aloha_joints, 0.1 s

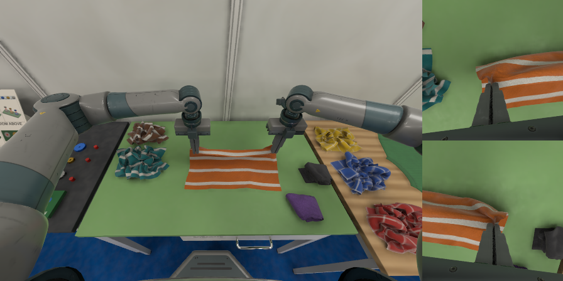R joints 79 51 -87 111 -98 87 -121, 563 -280 926, 0 0 -100, 1 -100 0, 2. L joints 81 25 -90 106 81 -89 81, 561 67 925, 0 0 -100, 1 -100 0, 3. Torso joints 744. Base. Head 0 48. Camera 135 -1 1467, 67 0 -75, 0 -100 0
[1.417, 0.445, -1.563, 1.844, 1.414, -1.550, 1.408, 0.02, 1.386, 0.890, -1.519, 1.932, -1.719, 1.526, -2.105, 0.02, 0.744, 0.000, 0.000, 0.000, 0.001, 0.838]

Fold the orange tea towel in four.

[1.397, 0.434, -1.573, 1.786, 1.389, -1.528, 1.364, 0.00, 1.365, 0.866, -1.527, 1.873, -1.744, 1.501, -2.136, 0.00, 0.744, 0.000, 0.000, 0.000, 0.001, 0.838]
